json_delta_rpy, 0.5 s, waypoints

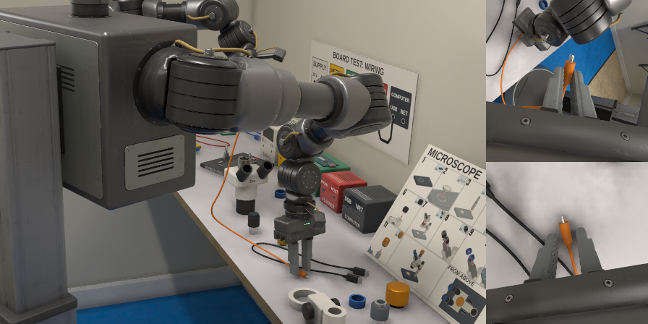R 497 -114 20, -2 -11 -99, -99 14 0, 24. L 511 42 342, -31 -69 -66, -78 -22 59, 11. Base. Camera -588 -993 716, 68 67 -31, 71 -70 3

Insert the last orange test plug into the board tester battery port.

{"right": {"position": {"x": 0.3, "y": -0.3, "z": -4.5}, "grip": 0.03}, "left": {"position": {"x": 0.2, "y": -0.1, "z": -0.3}, "grip": 0.00}}
